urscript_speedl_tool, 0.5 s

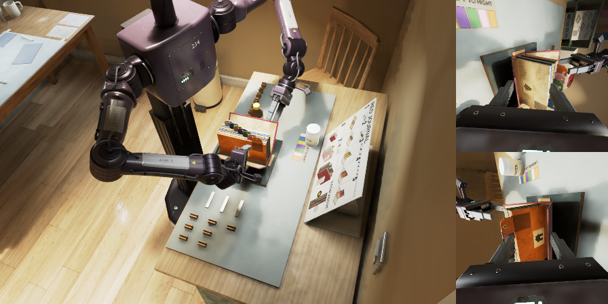R -40 1025 765, 30 58 76, -21 82 -54, 70. L 67 1023 944, -45 58 -68, -32 -81 -48, 70. Base. Camera 1185, -8 79 61, 99 10 0

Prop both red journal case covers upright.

speedl(in_tool([0.001, -0.093, 0.048, 0.29, 0.00, 0.00]), a=5) # right
rq_move(94) # right
speedl(in_tool([0.024, 0.097, 0.048, -0.30, 0.26, -0.17]), a=5) # left
rq_move(93) # left
set_base([0.000, 0.000, 0.000])
